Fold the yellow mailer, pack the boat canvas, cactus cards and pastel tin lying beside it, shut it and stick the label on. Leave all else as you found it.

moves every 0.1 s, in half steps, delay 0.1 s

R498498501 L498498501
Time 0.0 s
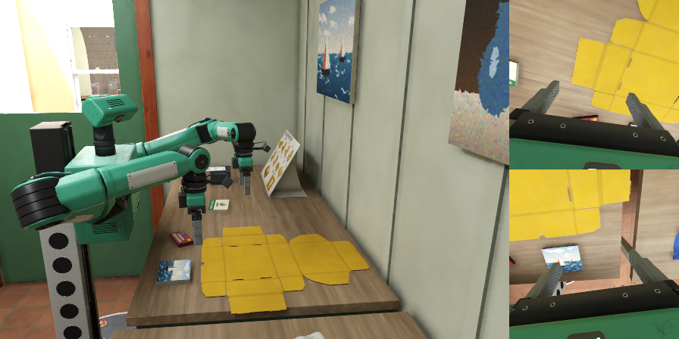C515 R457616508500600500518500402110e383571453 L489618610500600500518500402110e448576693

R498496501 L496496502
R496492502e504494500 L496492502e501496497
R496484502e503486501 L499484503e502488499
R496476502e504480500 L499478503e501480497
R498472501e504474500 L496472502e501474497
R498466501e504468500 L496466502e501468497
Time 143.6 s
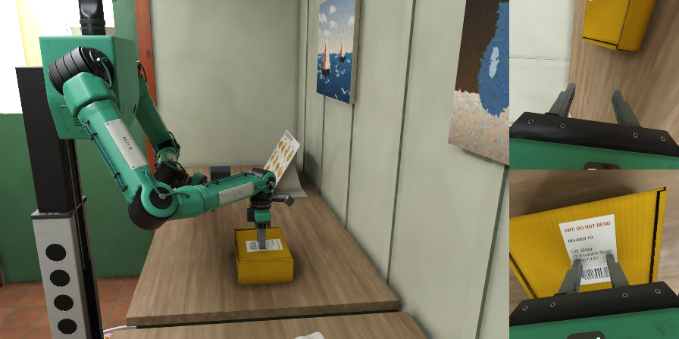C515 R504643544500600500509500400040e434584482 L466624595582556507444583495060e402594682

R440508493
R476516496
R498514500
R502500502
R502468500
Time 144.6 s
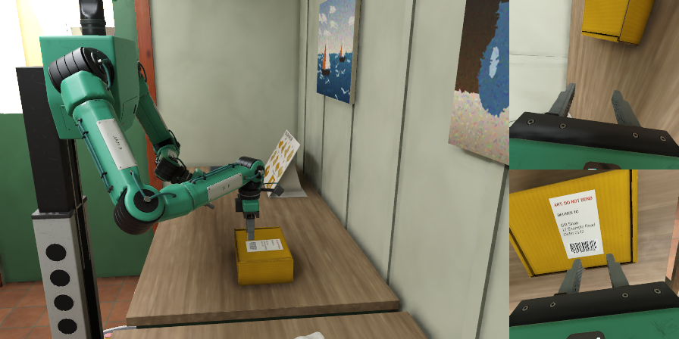C515 R495631536500600502508502400040e428582471 L466623597582558507443582495060e402593684

R524480402508500501500
R522480401508500501500
R522478401508500501500
R522478403508500501500
R521480405506500500500
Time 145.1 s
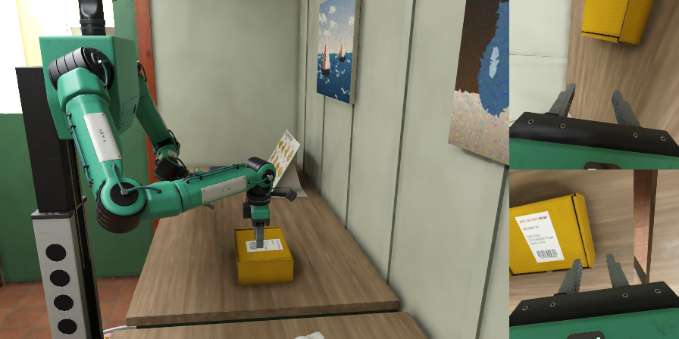C515 R502625510500600509509509401040e423573456 L466623596581558507443582495060e402593684

R521482409506500500500
R512488445
hold
hold
R498496504
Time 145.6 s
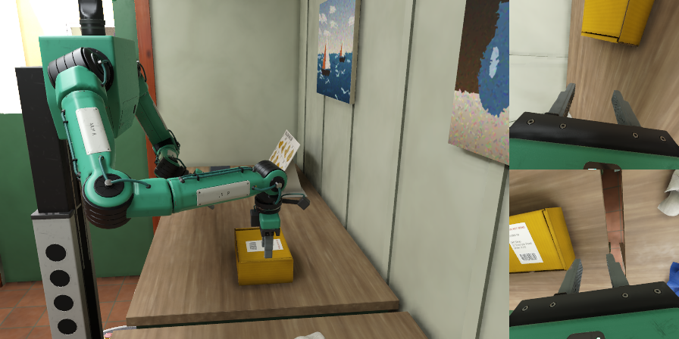C515 R506622492499599514509514401040e420567449 L466623596581558507443582495060e402593684

R498496502500500500500
hold
hold
hold
hold
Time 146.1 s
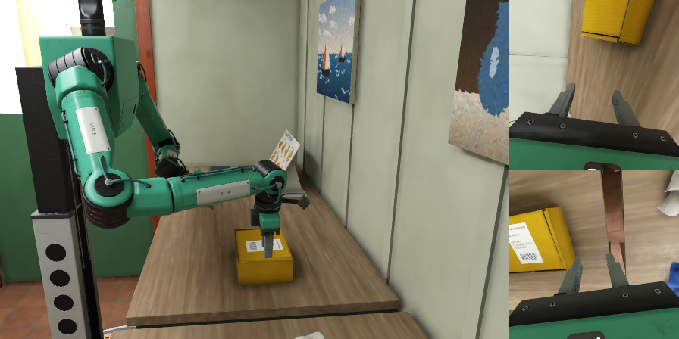C515 R506622492499599514509514401040e420567449 L466623596581558507443582495060e402593684

hold
hold
hold
hold
hold
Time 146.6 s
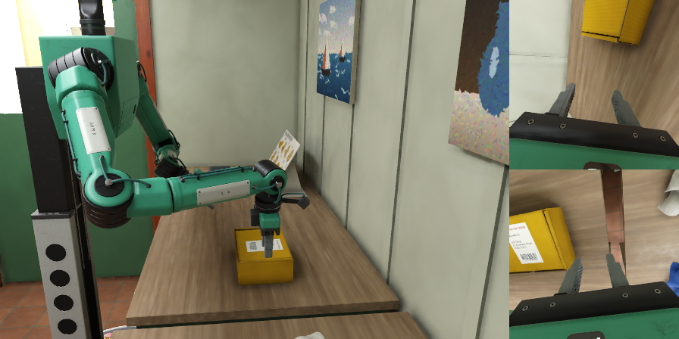C515 R506622493499599514509514401040e420567449 L466623596581558507443582495060e402593684

hold
hold
hold
hold
hold
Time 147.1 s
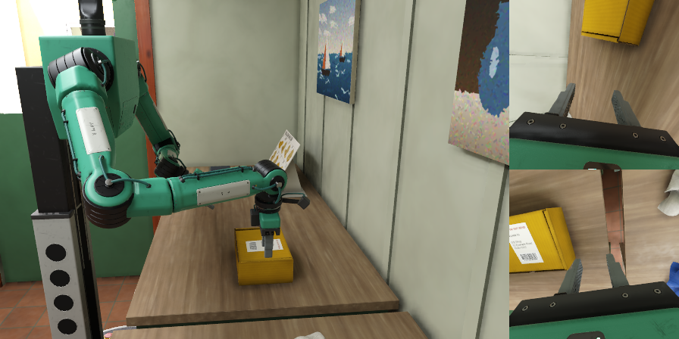C515 R506622493499599514509514401040e420567449 L466623596581558507443582495060e402593684

done
